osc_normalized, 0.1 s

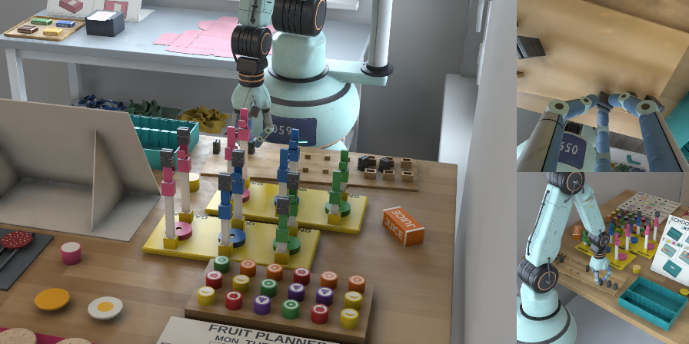R 295 -54 41, 0 0 -100, -20 -98 0, 18, tips 0 -17 146, 16 9 147, -14 8 147. Base. Camera 1990 338 862, -87 -19 -46, -22 98 1

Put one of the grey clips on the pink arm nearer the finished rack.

[0.000, 0.000, 0.000, 0.000, 0.000, 0.000, 0.98, 0.000, -0.001, -0.006, -0.005, -0.006, -0.005, 0.017, -0.008, -0.012, 0.000, 0.000, 0.000]
